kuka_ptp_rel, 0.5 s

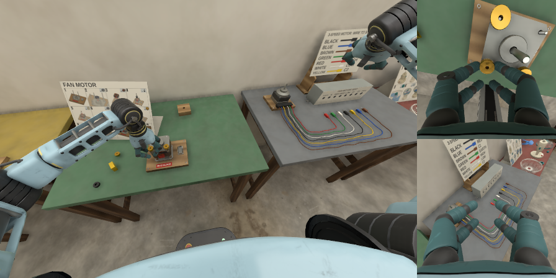R joints 102 82 -81 96 -136 86 -29, 523 -610 1239, 47 -67 -57, -82 -58 0, 28, tips 18 -22 131, 19 22 131, -19 22 131, -19 -23 131. L joints 63 41 -69 98 -110 95 -24, 482 172 940, 0 0 -100, 24 -97 0, 20, tips 19 19 131, 19 -17 131, -19 -12 129, -19 12 129. Torso joints 752. Base. Camera 127 -15 1444, 60 -10 -79, -17 -99 0

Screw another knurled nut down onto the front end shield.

R: PTP_REL {A1 -0.02, A2 0.03, A3 -0.01, A4 -0.04, A5 0.02, A6 -0.07, A7 -0.02}
R: GRIP(27.9)
L: PTP_REL {A1 3.76, A2 2.49, A3 -4.38, A4 -1.64, A5 2.87, A6 -3.41, A7 -64.56}
L: GRIP(4.1)
L: SET_thumb({thumb_x -0.8, thumb_y -1.6, thumb_z -1.2})
L: SET_index({index_x 0.0, index_y 2.5, index_z -1.8})
L: SET_middle({middle_x 0.0, middle_y 0.4, middle_z 0.2})
L: SET_ring({ring_x 0.0, ring_y 0.3, ring_z 0.2})
